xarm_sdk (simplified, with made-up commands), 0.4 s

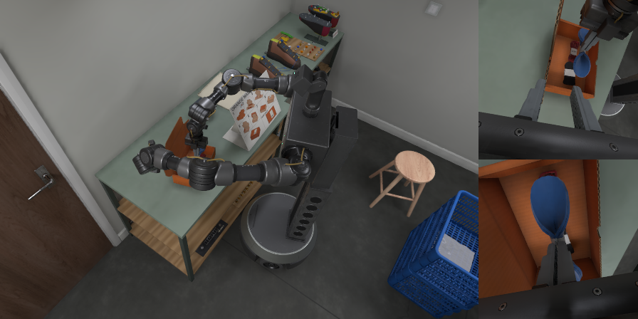R 561 63 125, 0 11 -99, -100 2 0, 2. L 653 237 250, -10 -64 -76, -99 4 10, 36. Base. Camera 195 1020 1443, 8 -59 -80, -97 -22 6
right.set_servo_cartesian([561.3, 62.8, 124.9, -180.0, 6.4, -91.4])
right.set_gripper_position(13)
left.set_servo_cartesian([652.8, 236.8, 249.6, 172.8, -39.9, -87.4])
left.set_gripper_position(280)
base.move(0.0, 0.0, 0.0)

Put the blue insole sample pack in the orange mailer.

right.set_servo_cartesian([561.5, 71.4, 57.9, -179.9, 6.7, -92.1])
right.set_gripper_position(33)
left.set_servo_cartesian([653.0, 236.0, 249.7, 172.8, -39.9, -87.4])
